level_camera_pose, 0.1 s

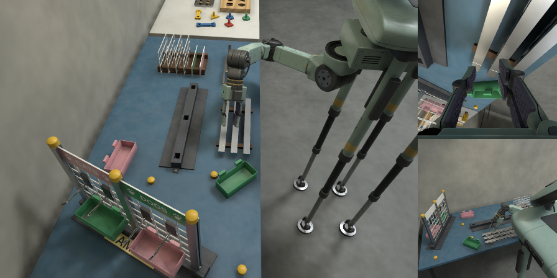R 84 825 824, -10 89 -45, 95 22 21, 38. Base. Camera 931, 0 75 66, 100 0 0
R521706456490589455595522521038 B500500500

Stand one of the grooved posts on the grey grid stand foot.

R518712464493587451600506496038
